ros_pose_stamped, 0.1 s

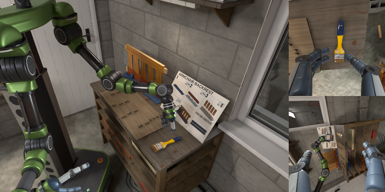R 400 -457 219, 65 67 -35, -29 -21 -93, 126, tips 0 -75 146, 12 74 147, -12 74 147. L 713 -31 116, 0 0 -100, 52 -85 0, 38, tips 0 29 145, 12 -27 147, -12 -27 147. Base. Camera 701 -811 901, -13 80 -59, 99 16 0
right_pose: {position: {x: 0.4003, y: -0.4574, z: 0.2195}, orientation: {x: -0.753, y: 0.332, z: -0.196, w: 0.534}}
right_gripper: {position: 0.1261}
right_thumb: {thumb_x: 0.0000, thumb_y: -0.0749, thumb_z: 0.1456}
right_index: {index_x: 0.0115, index_y: 0.0737, index_z: 0.1467}
right_middle: {middle_x: -0.0115, middle_y: 0.0737, middle_z: 0.1467}
left_pose: {position: {x: 0.7127, y: -0.0312, z: 0.1159}, orientation: {x: 0.963, y: 0.271, z: 0.002, w: 0.001}}
left_gripper: {position: 0.0383}
left_thumb: {thumb_x: 0.0000, thumb_y: 0.0285, thumb_z: 0.1452}
left_index: {index_x: 0.0115, index_y: -0.0270, index_z: 0.1467}
left_middle: {middle_x: -0.0115, middle_y: -0.0268, middle_z: 0.1465}
base: {forward: 0.0000, left: 0.0000, turn_left: 0.000}

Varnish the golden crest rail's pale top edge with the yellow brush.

right_pose: {position: {x: 0.4012, y: -0.4575, z: 0.2192}, orientation: {x: -0.753, y: 0.332, z: -0.195, w: 0.534}}
right_thumb: {thumb_x: 0.0000, thumb_y: -0.0748, thumb_z: 0.1456}
right_index: {index_x: 0.0115, index_y: 0.0736, index_z: 0.1468}
right_middle: {middle_x: -0.0115, middle_y: 0.0736, middle_z: 0.1468}
left_pose: {position: {x: 0.7133, y: -0.0309, z: 0.1157}, orientation: {x: 0.963, y: 0.271, z: 0.002, w: 0.001}}
left_gripper: {position: 0.0381}
left_index: {index_x: 0.0115, index_y: -0.0266, index_z: 0.1467}
base: {forward: 0.0187, left: -0.0202, turn_left: 0.039}
